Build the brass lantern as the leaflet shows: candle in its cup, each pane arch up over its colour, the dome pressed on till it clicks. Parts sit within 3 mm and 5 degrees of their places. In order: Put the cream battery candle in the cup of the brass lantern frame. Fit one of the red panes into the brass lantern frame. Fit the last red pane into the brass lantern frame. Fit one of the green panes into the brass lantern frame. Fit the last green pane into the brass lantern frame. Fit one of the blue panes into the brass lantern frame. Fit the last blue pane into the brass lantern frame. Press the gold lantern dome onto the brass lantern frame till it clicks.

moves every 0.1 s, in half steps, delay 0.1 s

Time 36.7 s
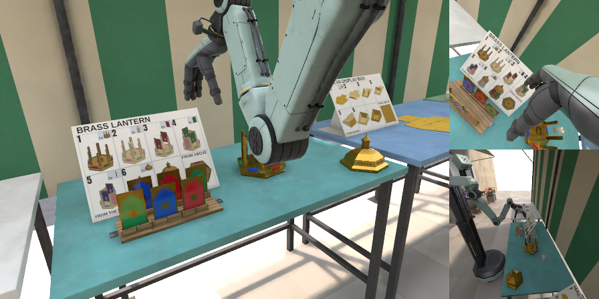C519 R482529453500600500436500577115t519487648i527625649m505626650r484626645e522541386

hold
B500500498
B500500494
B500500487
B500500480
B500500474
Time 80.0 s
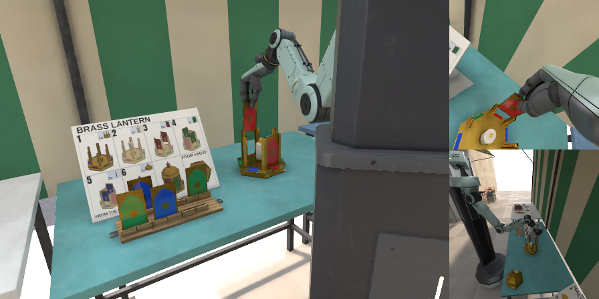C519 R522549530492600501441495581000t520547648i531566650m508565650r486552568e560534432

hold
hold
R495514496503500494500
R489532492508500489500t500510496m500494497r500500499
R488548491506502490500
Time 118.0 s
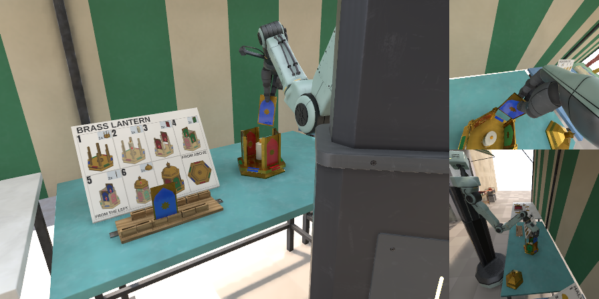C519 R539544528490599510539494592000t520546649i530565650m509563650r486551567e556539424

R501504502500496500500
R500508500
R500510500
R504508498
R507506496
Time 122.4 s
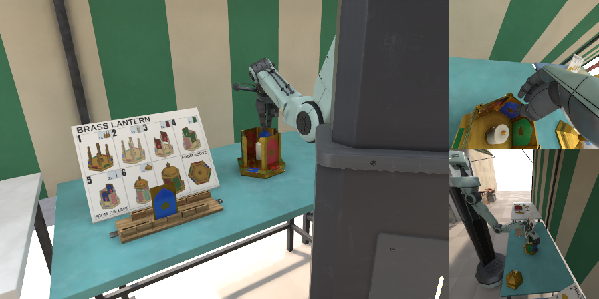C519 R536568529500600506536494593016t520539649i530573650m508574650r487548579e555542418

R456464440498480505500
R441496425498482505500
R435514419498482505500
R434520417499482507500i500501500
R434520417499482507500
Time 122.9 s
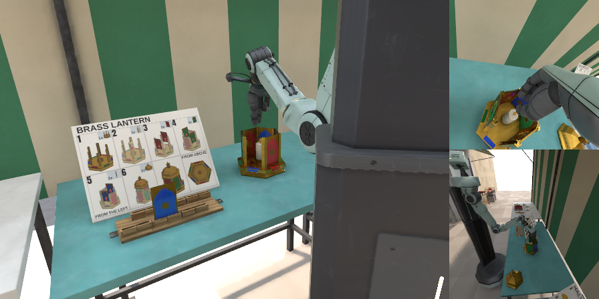C519 R521563510494600507519495598016t520539649i530573650m508574650r487548579e555548404

R437518418497480506500
R436516416497480506500
R434514417497482506500t500499500m500501500
R434512417497482506500
R434510417497480506500
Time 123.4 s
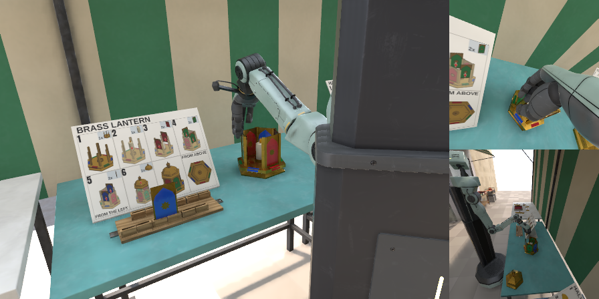C519 R503567488488599504502496600017t520538649i530574650m508574650r487548579e557552390

R434508417497480506500
R435506419497482506500i500501500
R435506419497482506500
R434504417497480506500
R434502417495480507500
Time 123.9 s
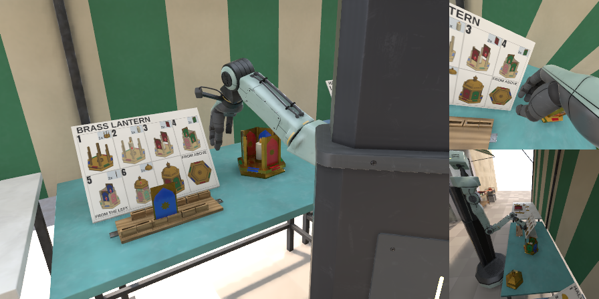C519 R485569465483598500484497599018t520538649i530575650m508575650r487548579e559553381

R435498419495482507500t500499500m500501500
R435496419497482506500
R434496417497482506500
R434496417494480506500
R435494419494482506500
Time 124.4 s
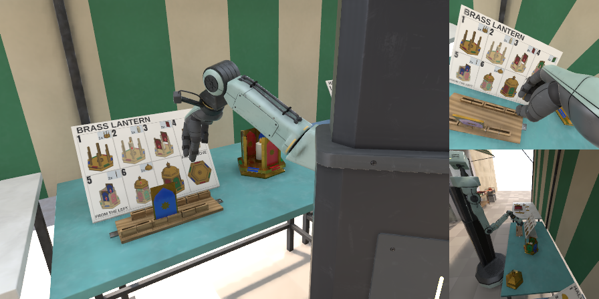C519 R467568441478597494467498594020t520537649i530575650m508576650r487548579e558554378

R437498423496482505500
R440506428496482505500
R459520450496488505500
R478528473497494504500
R493520490
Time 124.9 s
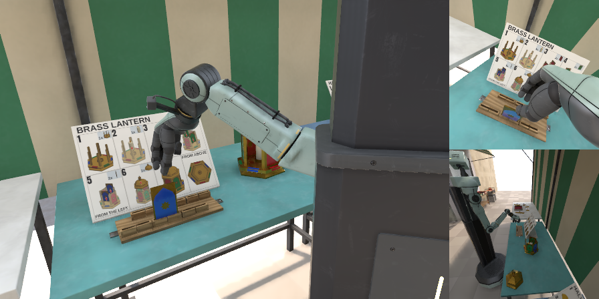C519 R452570423476596488455500589020t520537649i530575650m508576650r487548579e556554377

R499506498
hold
hold
hold
R501524502t500502500i500499500m500498500
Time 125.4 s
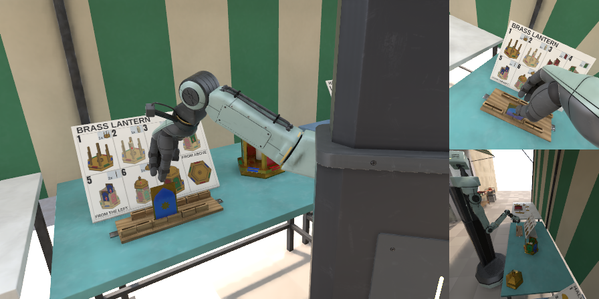C519 R452572423476596488454500589020t520537649i530575650m508576650r487548579e557554376

R504546503500498500500t500506499i500497499m500497499r500500499
R503550501t500503500i500497500m500497500r500500501
R502540499t500503499m500498499r500501500
R502522499t500499500i501500500m500499500r500500501
hold
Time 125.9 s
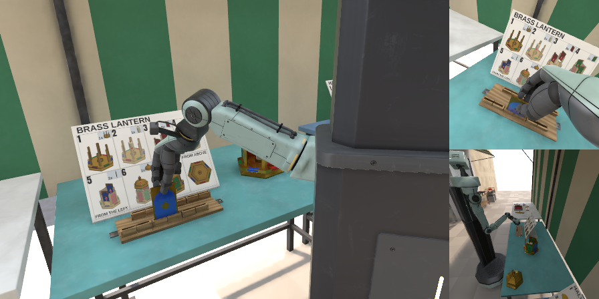C519 R452583423476596487453500588012t520541648i530572650m508572649r487549580e561554375

hold
Ri500499500m500499500
R500500500t500503500i500496500m500495500
hold
Rt500503500i500496500m500495500
Rt500503500i500496500m500495500
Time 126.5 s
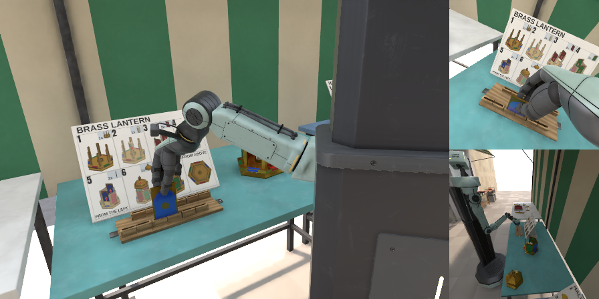C519 R452583423476596487453500588006t520543648i531569650m508567650r487548580e561554375

Rt500503500i500496500m500495500
Rt500503500i500495500m500496500
Rt500499500m500499499
Rt500504499i499499500m500498499r500500499
Rt501509497i499499498m500496497r500500496
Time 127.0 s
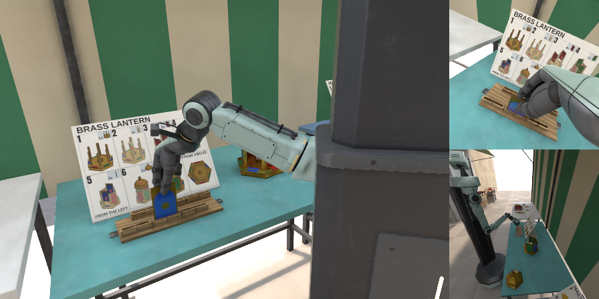C519 R452582423476596487453500588002t520543649i531564650m508564650r487548580e561554375

Rt501512496i498498498m499495497
Ri499497498r500500496
Rt501510497i499496499m499494498r500500497
Rr500500497
Rr500500497
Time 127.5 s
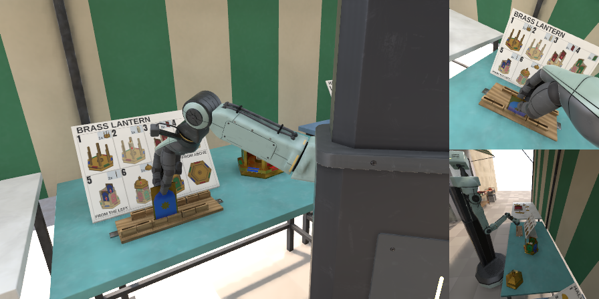C519 R452583423476596487453500588000t520545648i530564649m508564650r487548574e561554375

R500496500r500501497
R500472500
R502442504500502500500r500501497
R514424513499512503500
R529420528499522503500t501510497r500501497
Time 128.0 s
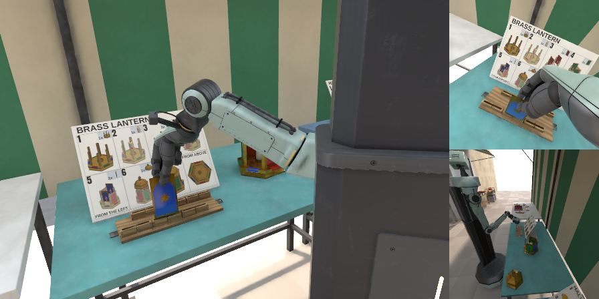C519 R453572424474596489457499590000t520545648i530565650m508563650r487549570e558554376

R549440548499524503500
R566464567499526503500
R573480576499526503500r500502499
R576482577501526502500
R576480577501528502500
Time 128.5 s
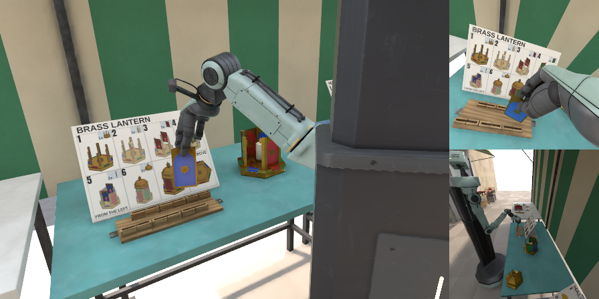C519 R471561442469595495480499598000t520545648i530565650m508563650r487552567e561554377

R575478575501528502500
R573476576503528501500
R573472576503528501500
R573468576504526503500
R572466574504526503500
